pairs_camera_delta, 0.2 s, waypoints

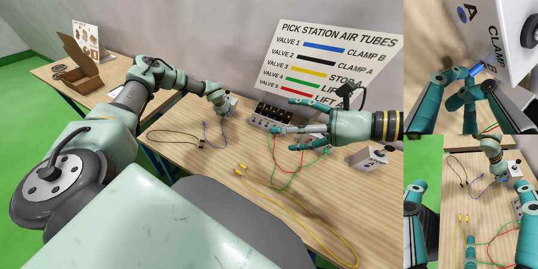R 248 -23 386, -63 -4 78, 77 -15 62, 142, tips 0 -82 147, 71 41 147, -71 41 147. L 147 -126 806, 39 26 88, 38 -92 10, 18, tips 0 -28 100, 9 -7 147, -9 -7 147. Base. Head 33 52. Camera 608, 0 -62 -79

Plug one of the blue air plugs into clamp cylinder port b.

R: position x=+0 y=+0 z=+0 rotation rx=+0.0 ry=+0.0 rz=+0.0 | L: position x=-1 y=+2 z=-1 rotation rx=+0.5 ry=+0.3 rz=-0.2 grip=-17 thumb thumb_x=+0 thumb_y=+0 thumb_z=+0 index index_x=-13 index_y=+7 index_z=-6 middle middle_x=+13 middle_y=+7 middle_z=-7 | base forward=+0 left=+0 turn_left=+0.0
